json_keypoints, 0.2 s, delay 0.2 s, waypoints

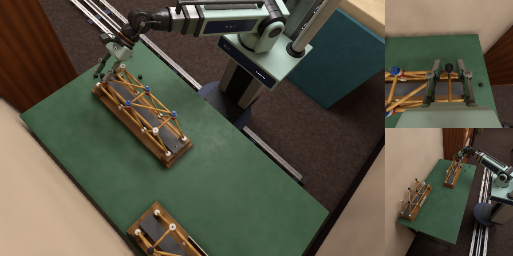R 684 -251 227, 81 -1 -58, -1 -100 1, 34. Base. Camera 904 271 1012, -35 -18 -92, -68 72 12
{"arm": {"points": [586.6, -250.2, 296.4, 684.4, -224.3, 226.5, 684.1, -278.2, 226.8]}, "base": [0.0, 0.0, 0.000]}

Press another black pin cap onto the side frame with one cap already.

{"arm": {"points": [587.5, -252.3, 313.6, 684.3, -225.9, 242.4, 684.1, -279.8, 242.6]}, "base": [0.1, 0.3, 0.000]}
